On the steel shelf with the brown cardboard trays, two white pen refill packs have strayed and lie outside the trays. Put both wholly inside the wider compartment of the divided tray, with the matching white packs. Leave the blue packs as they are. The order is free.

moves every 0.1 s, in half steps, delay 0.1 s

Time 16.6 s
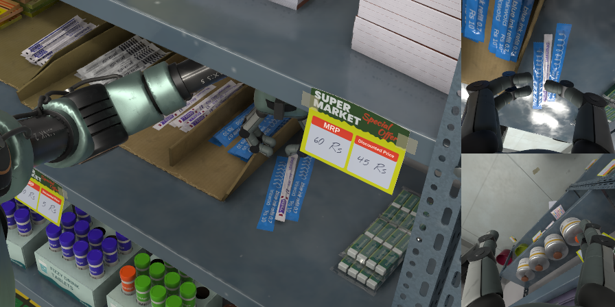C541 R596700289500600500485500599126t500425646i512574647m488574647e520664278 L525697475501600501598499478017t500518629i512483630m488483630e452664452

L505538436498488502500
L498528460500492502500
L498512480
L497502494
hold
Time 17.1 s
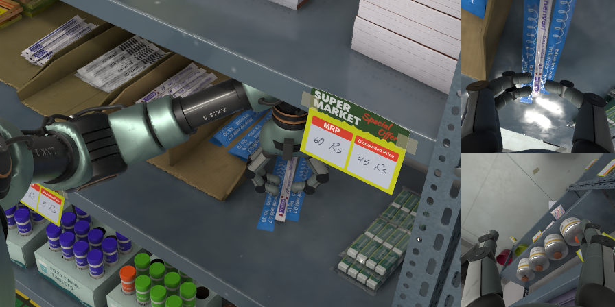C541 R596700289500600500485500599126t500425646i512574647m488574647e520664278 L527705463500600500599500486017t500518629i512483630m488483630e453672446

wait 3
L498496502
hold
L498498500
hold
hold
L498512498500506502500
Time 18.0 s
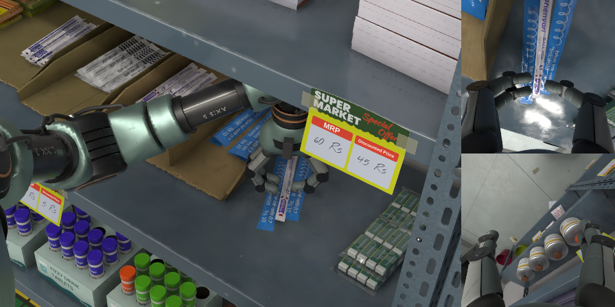C541 R596700289500600500485500599126t500425646i512574647m488574647e520664278 L527705464501600500599500486017t500518629i512483630m488483630e453672446

L498524498500510502500
L498528498
L498520498
L498512498
Lt500500501
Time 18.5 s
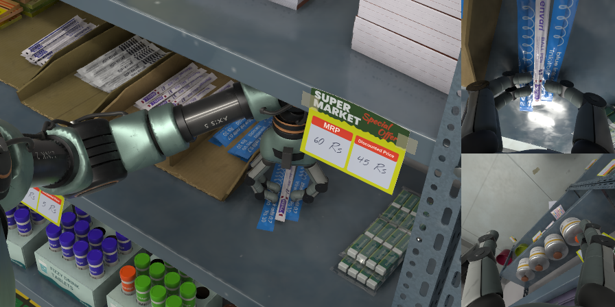C541 R596700289500600500485500599126t500425646i512574647m488574647e520664278 L527709464499600500598500481017t500518629i512483630m488483630e453674445

Li500500501m500500501
hold
Lt500506501i500494501m500495501
Lt500516502i500485501m500485501
Lt500520502i500483501m500483501
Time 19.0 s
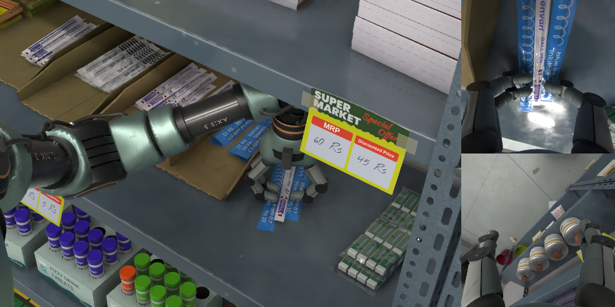C541 R596700289500600500485500599126t500425646i512574647m488574647e520664278 L527710464500600500598500481016t500517629i512484630m488483630e453674445

Lt500519502i500482500m500482500
Lt500514502i500487500m500487500
Li500491500
Li500495501m500496501
Lt500503501i500498501m500499501
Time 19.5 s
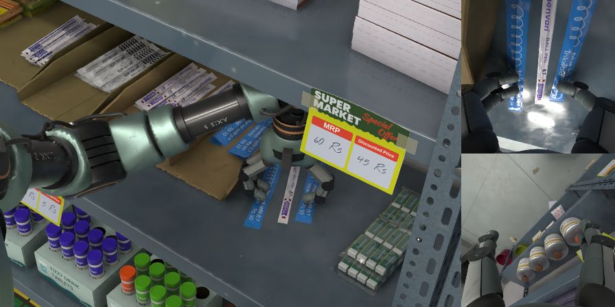C541 R596700289500600500485500599126t500425646i512574647m488574647e520664278 L527710464500600500598500481054t500536629i512465630m488464630e453674445

Lt500501501i500500501m500502501
Lt500499501i500502501m500503501
Lt500498502i500503502m500504501
Lt500497502i500504502m500505501
L496506498t500496503i500504502m500505501
Lt500496502i500504501m500504500
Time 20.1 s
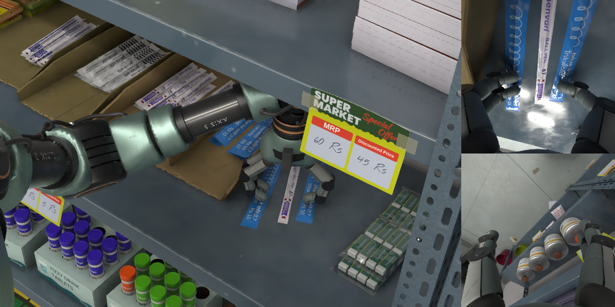C541 R596700289500600500485500599126t500425646i512574647m488574647e520664278 L527710464500600500598500481054t500537629i512465630m488465631e453674445

Lt500495502i500503500
Lt500495501
Lt500495501i500501499
Lt500496501
L494506499t500497501
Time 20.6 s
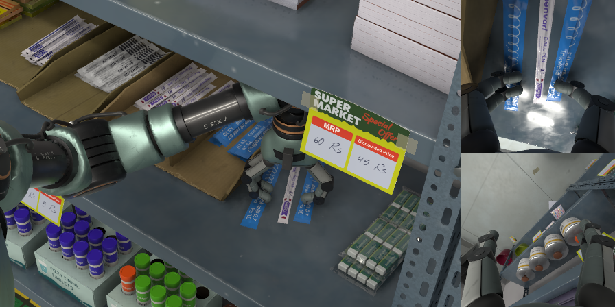C541 R596700289500600500485500599126t500425646i512574647m488574647e520664278 L527709463501600500598499481045t500532630i512470631m488470631e452674445

L494500499
L494492501t500494501i500505500m500505500
L494488501t500489500i500511500m500512500
L496486500t500499498i500502499m500502499
L496488496t500498497i500502499m500502499
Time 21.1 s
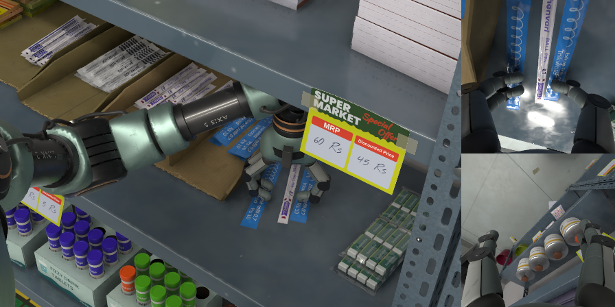C541 R596700289500600500485500599126t500425646i512574647m488574647e520664278 L527709464500600500598500481034t500525631i512474631m488474631e453673445

L498492496t500502499i500503500m500504500
Lt500499500m500505500
Lt500498500
Lt500496500i500504500m500503500
Lt500501500i500501500m500501500
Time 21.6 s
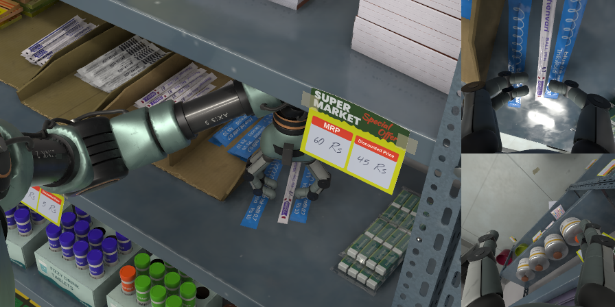C541 R596700289500600500485500599126t500425646i512574647m488574647e520664278 L527707464500600500598500481028t500524629i512478631m488479631e453673445

Lt500499499i500502499m500502499
Lt500501500i500501500m500501500
L500502498500502500500t500499500
L502508498500504500500t500497499i500502499m500502499
L502512496500504498500t500499500i500500501m500500501
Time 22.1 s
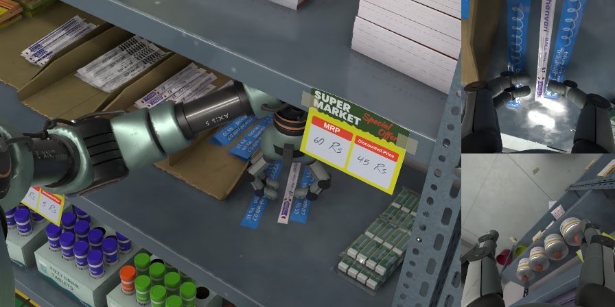C541 R596700289500600500485500599126t500425646i512574647m488574647e520664278 L527708464500600500598500481024t500522629i512481630m488482630e453673445

L500514496t500498500i500502500m500501500
L498510498t500499501i500500501m500499501
Lt500500501i500498500m500498500
Lt500509503i500491500m500491500
L500502498t500512503m500492500
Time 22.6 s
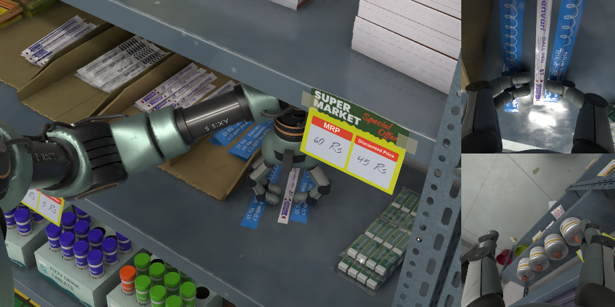C541 R596700289500600500485500599126t500425646i512574647m488574647e520664278 L528710463501600500598499479021t500519628i512481631m488481631e453674444

L502502498t500513503
L504502496t500510503
Lt500508502
hold
L498498498t500504501
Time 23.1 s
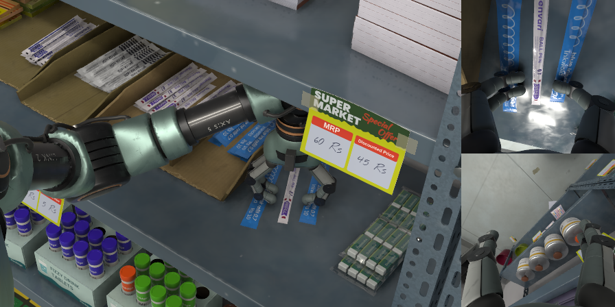C541 R596700289500600500485500599126t500425646i512574647m488574647e520664278 L528710463501600500598499479039t500530629i512474631m488474631e454674444

L498490498t500501501i500501500m500501500
L498484500t500492500i500505500m500505500
L494484499t500490499
Lt500491499i500505500m500505500
Lt500496500i500505500m500505500
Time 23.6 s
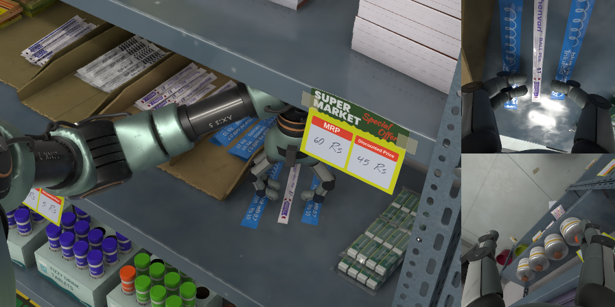C541 R596700289500600500485500599126t500425646i512574647m488574647e520664278 L528708463500600500598500479030t500525630i512477631m488478631e454674444

Lm500503500
Lt500498500
Lt500497500
Lt500499498i500502499m500502499
L496496498t500500499i500500499m500501500
L496502500t500499499i500501499
L494510499500502500500t500499500i500499500
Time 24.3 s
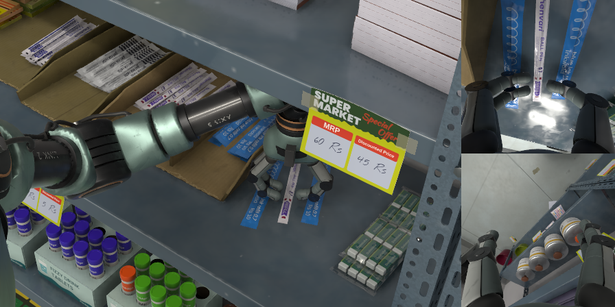C541 R596700289500600500485500599126t500425646i512574647m488574647e520664278 L528708463500600500598500479022t500521629i512482630m488482630e454673444

L496514500t500498501i500499501
L496514498
L498508498
hold
Lm500499500
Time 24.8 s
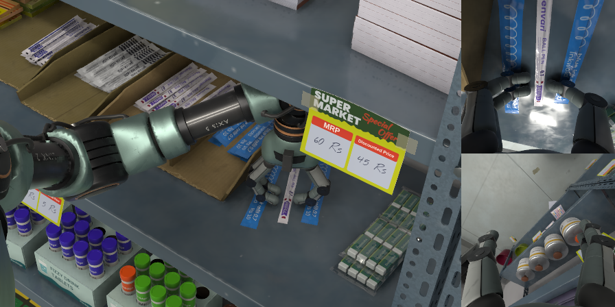C541 R596700289500600500485500599126t500425646i512574647m488574647e520664278 L528711464500600500598500478020t500519629i512482630m488482630e453674444

hold
Li500501500m500500501
Lt500496500i500505500m500504500
hold
Lt500496500m500505500
L498502498t500497500i500504500m500504500
Li500504501m500504501
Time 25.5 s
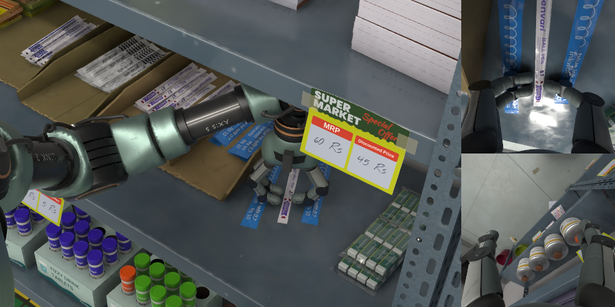C541 R596700289500600500485500599126t500425646i512574647m488574647e520664278 L528711464500600500598500478013t500516629i512486630m488485630e453674444

Lt500497501i500504501m500504501
Lt500501500i500499500m500499500
Lt500499499i500501499m500501499
L498504498t500498497
Li500502499m500502499
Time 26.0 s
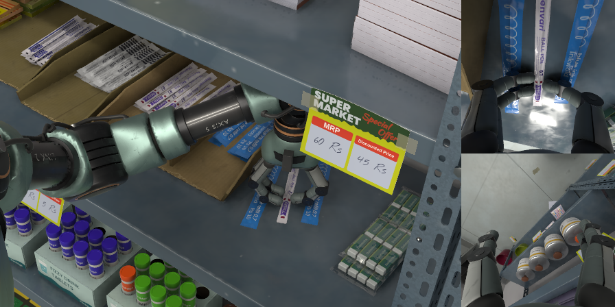C541 R596700289500600500485500599126t500425646i512574647m488574647e520664278 L528711464500600500598500478010t500515629i512488631m488488630e453674444

L498498498t500497499i500503499m500503499
L498490498
L498484498
L498478498
L498476498
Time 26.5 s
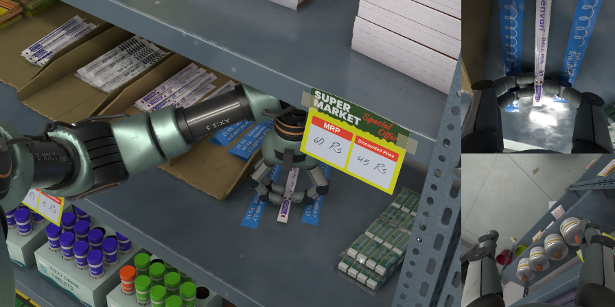C541 R596700289500600500485500599126t500425646i512574647m488574647e520664278 L528710464500600500598500478010t500515629i512488630m488488630e453674444

L496474498
L496480498
hold
hold
L498496500
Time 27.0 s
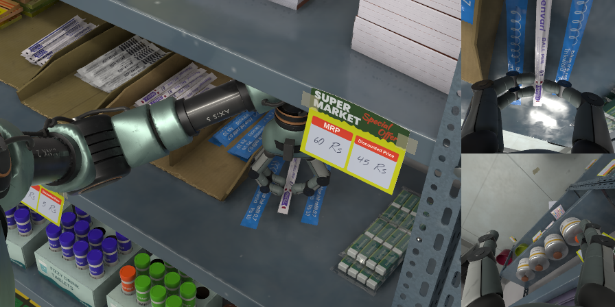C541 R596700289500600500485500599126t500425646i512574647m488574647e520664278 L528705464500600500598500478009t500515629i512488630m488488630e454672445

L497490508500502500500t500498499i500502500m500502500
L496482518502506498500
L495472532504510498500t500497502i500503502m500503502
L491464545504514498500t500497502i500503501m500503501
L481462562504516500500t500497502i500504501m500504501
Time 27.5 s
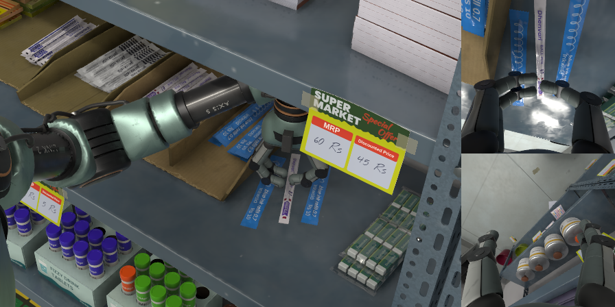C541 R596700289500600500485500599126t500425646i512574647m488574647e520664278 L527702467501600501597500474002t500511628i512491630m488491630e454670447

L470466577504516502500t500496500i500504500m500504500
L469476565502512504500t500499499i500501499m500501499
Lt500497498i500502499m500502499
L494496503t500497498i500503499m500503499
Li500503499
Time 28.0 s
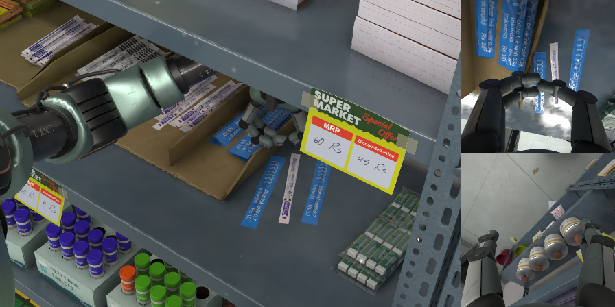C541 R596700289500600500485500599126t500425646i512574647m488574647e520664278 L522696482499600502593502464000t500507629i512495630m488495630e452662453

L501498486500496500500t500499499i500501499m500501499
L507504467498490500500t500504500i500495500m500495500
L513510449498482498500t500511502i500489500m500489500
L519518438498478498500t500513501i500489500m500489500
L516528441498480500500t500510501i500489501m500489501
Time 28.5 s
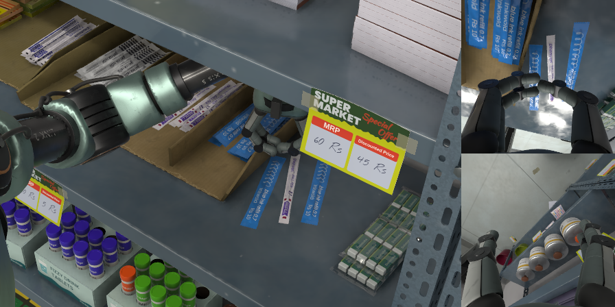C541 R596700289500600500485500599126t500425646i512574647m488574647e520664278 L524697477499600502595501470000t500509629i512493630m488493630e453665451

L513542451498484500500
L507546469498490500500
L501540486
L498532496
L498524498
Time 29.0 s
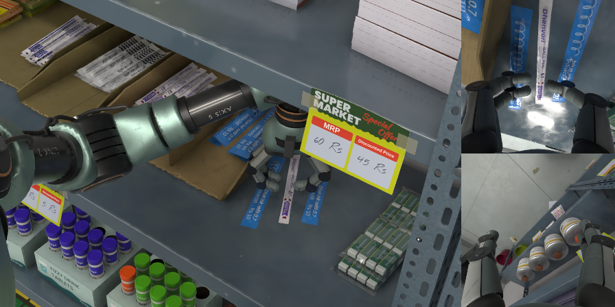C541 R596700289500600500485500599126t500425646i512574647m488574647e520664278 L527707467499600500598501482020t500519630i512482630m488482631e454672445

L498516498
hold
hold
hold
hold
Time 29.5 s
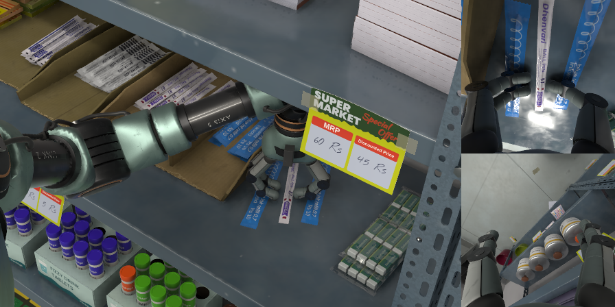C541 R596700289500600500485500599126t500425646i512574647m488574647e520664278 L528711467500600500598500482020t500519629i512482630m488482630e454673445

Lt500494500i500505500m500505500
hold
hold
Lt500497501i500504501m500504501
Lt500498501i500504501m500504501
Lt500503500i500502500m500499500
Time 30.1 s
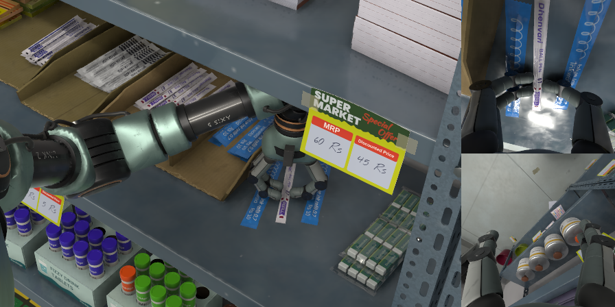C541 R596700289500600500485500599126t500425646i512574647m488574647e520664278 L528711467500600500598500482010t500514629i512486630m488486630e454673445

Lt500500499i500501499m500501499
Lt500498498i500502498m500502498
L498500498t500496499i500503499m500503499
L498492498t500497499i500503499
L498486498
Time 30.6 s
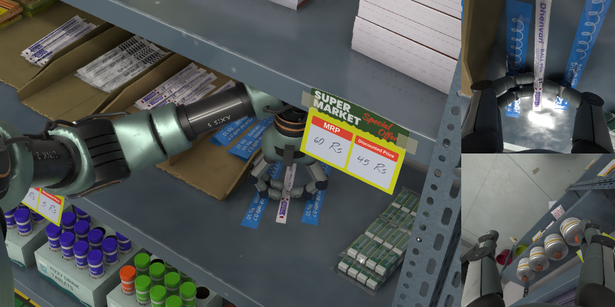C541 R596700289500600500485500599126t500425646i512574647m488574647e520664278 L527711467499600500598501482010t500514629i512487630m488487630e454673445

L496480500t500497498
L496476498m500503499
L498474498
L498478498
hold
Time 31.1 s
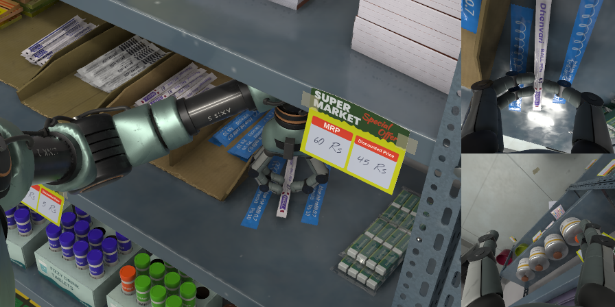C541 R596700289500600500485500599126t500425646i512574647m488574647e520664278 L527707467500600500598500482009t500514629i512488630m488488630e454672446

hold
hold
L497492506502502498500
L499484514
L500476524502506498500
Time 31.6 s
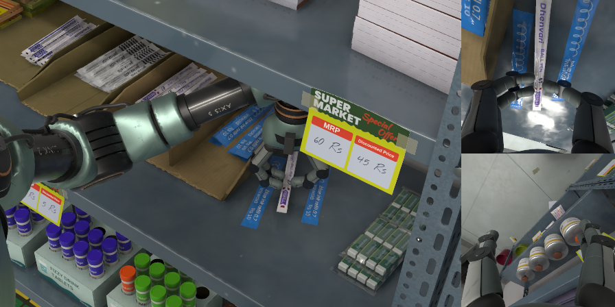C541 R596700289500600500485500599126t500425646i512574647m488574647e520664278 L527705468500600501598500481009t500514629i512488630m488488630e454671446

L501472532504508498500
L500468542506512499500
L494466554506514499500
L485468567504514500500
L472474578502514504500
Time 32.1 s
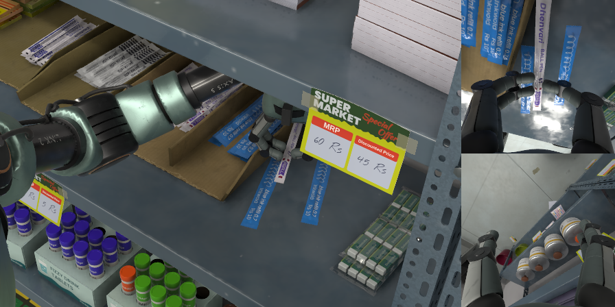C541 R596700289500600500485500599126t500425646i512574647m488574647e520664278 L528699477501600504596500473009t500514629i512488630m488488630e456666449

L459484582499514508500
L451490583499516508500
L445494581499514508500
L442496578497512508500
L436496574497512510500
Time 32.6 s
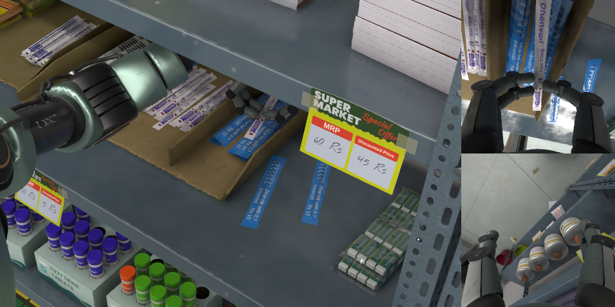C541 R596700289500600500485500599126t500425646i512574647m488574647e520664278 L518695499496600503592505461009t500514629i512488630m488488630e456657454

L432496569499512508500
L429498565499512508500
L423502562499512508500
L422508558499512508500
L426516553499512508500
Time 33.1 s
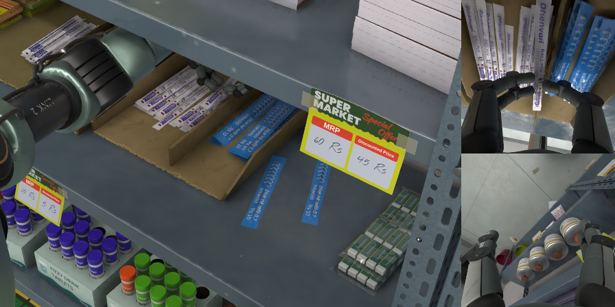C541 R596700289500600500485500599126t500425646i512574647m488574647e520664277 L500695517489599501587510451009t500514629i512488630m488488630e454650458

L439528542501512508500
L453540529503512508500
L470542515503510506500
L483534506502506504500
L492518501
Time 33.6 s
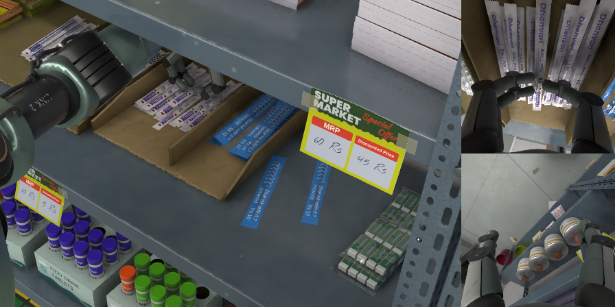C541 R596700289500600500485500599126t500425646i512574647m488574647e520664277 L486704528482598502581516443009t500514629i512488630m488488630e453648459

hold
L498496496502500500500
hold
hold
hold
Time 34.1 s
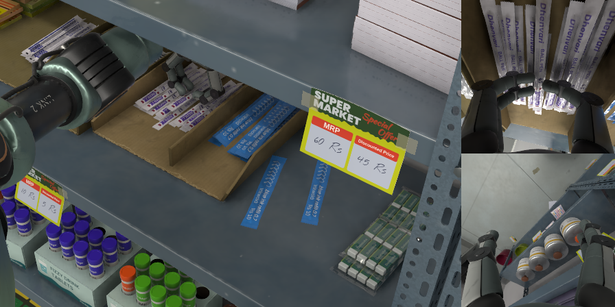C541 R596700289500600500485500599126t500425646i512574647m488574647e520664277 L486707528481598503580517442009t500514629i512488630m488488630e454648458

hold
L496496496
L497496494
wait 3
Lt500498499i500501500m500502499
Lt500499500i500501500m500501500
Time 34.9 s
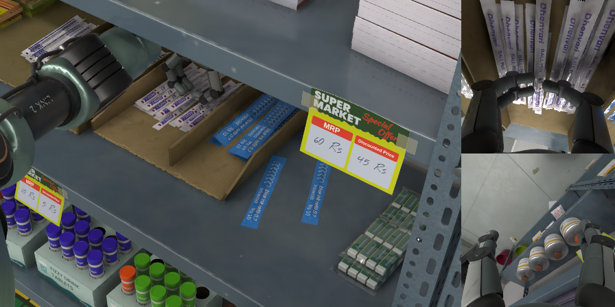C541 R596700289500600500485500599126t500425646i512574647m488574647e520664277 L486706528481598503580517442009t500514629i512488630m488488630e454649458

Lt500502500i500498500m500498500
Lt500503500i500497500m500497500
Lt500504500i500495500m500495500
hold
hold
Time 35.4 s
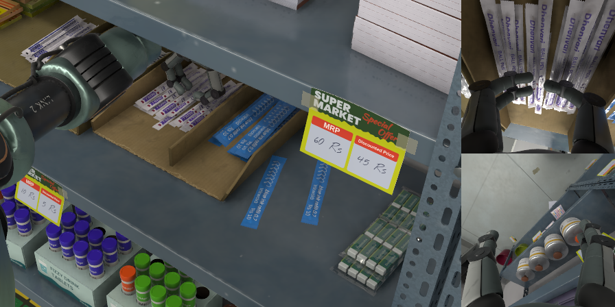C541 R596700289500600500485500599126t500425646i512574647m488574647e520664277 L486706528481598503580517442014t500517630i512485631m488485631e454649458

hold
L501482490
L506458481498498496500
L520442462
L539440436498498496500
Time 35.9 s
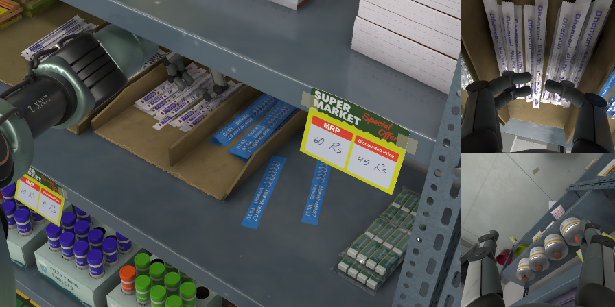C541 R596700289500600500485500599126t500425646i512574647m488574647e520664277 L487702526483598502580515443018t500518630i512483631m488483631e452649459

L555452415500498496500
L560466406502498496500
L559480398505498494500
L555490393507498493500
L548500390507498493500
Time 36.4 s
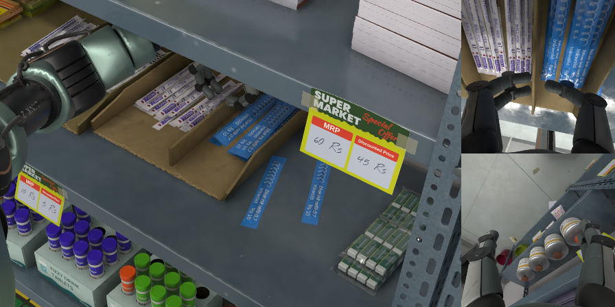C541 R596701289500600500485500599126t500425646i512574647m488574647e520664277 L502693504486599505581515444018t500518630i512483631m488483631e444651459

L544506388507498491500
L538510387507498491500
L532512383507500489500
L526512382507500487500
L520512383508500483500
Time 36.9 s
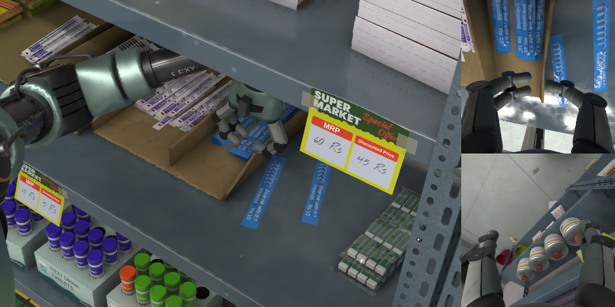C541 R596700289500600500485500599126t500425646i512574647m488574647e520664278 L512695479493599512583513446018t500518630i512483631m488483631e440658457

L514510383508500481500
L508506382508500479500
L503502392506500479500
L497500411502500482500
L496498439501500486500
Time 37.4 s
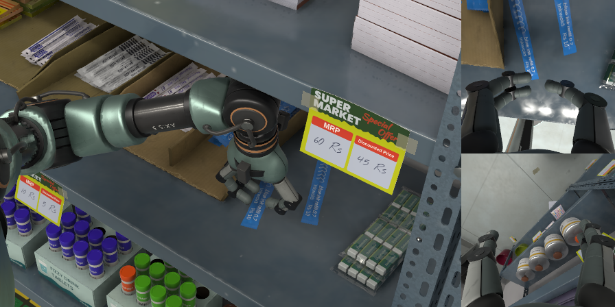C541 R596700289500600500485500599126t500425646i512574647m488574647e520664278 L516697447511597521584502446018t500518630i512483631m488483631e438669451

L497496472
hold
hold
L498498500
hold
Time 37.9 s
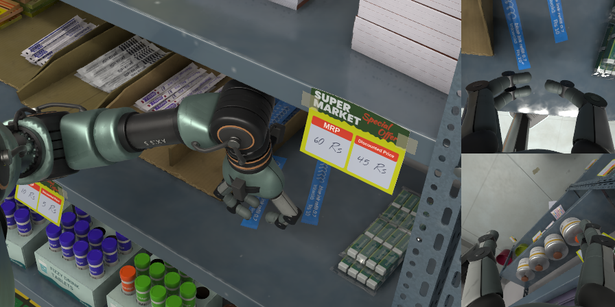C541 R596700289500600500485500599126t500425646i512574647m488574647e520664278 L516697442515597521584498446018t500518630i512483631m488483631e437672449

hold
hold
hold
hold
hold
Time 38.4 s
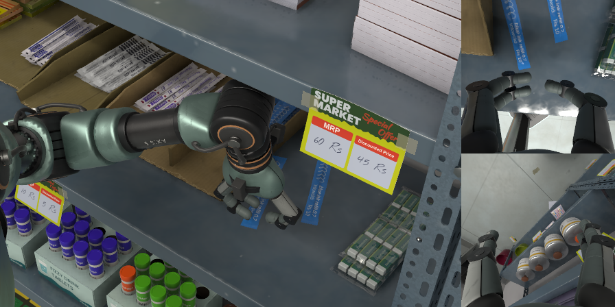C541 R596700289500600500485500599126t500425646i512574647m488574647e520664278 L516697442515597521584498446018t500518630i512483631m488483631e437672449

hold
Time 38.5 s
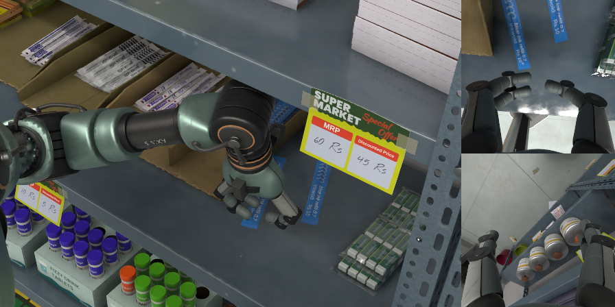C541 R596700289500600500485500599126t500425646i512574647m488574647e520664278 L516697442515597521584498446018t500518630i512483631m488483631e437672449

hold
hold
hold
hold
hold
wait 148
done
